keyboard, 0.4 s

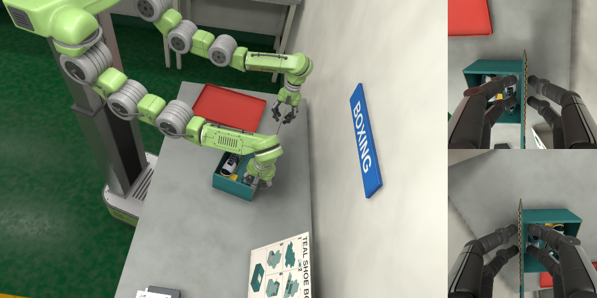R 193 967 574, 6 99 15, -93 0 37, 14, tips 18 -14 147, 18 15 147, -18 14 147, -18 -14 147. L 319 967 890, -6 99 -14, 93 0 -38, 15, tips 18 15 147, 18 -16 147, -18 -15 147, -18 16 147. Base. Camera 2014, 6 80 59, 100 -7 0

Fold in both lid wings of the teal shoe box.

R> x14 thumb 0 5 -2 index 0 -7 -2 middle 0 -7 -3 ring 0 6 -3 L> x15 thumb 0 -4 -1 index 0 5 -1 middle 0 5 -1 ring 0 -6 -1
